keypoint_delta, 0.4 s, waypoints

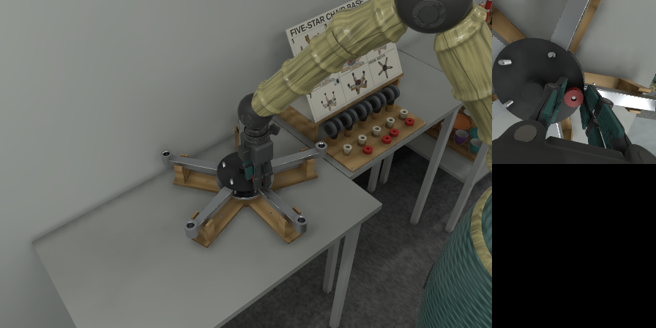R -8 923 866, 0 100 0, 51 0 -86, 35. Camera 1033, -3 71 70, 100 4 0

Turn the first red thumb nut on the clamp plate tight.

R500500499490501498510501501
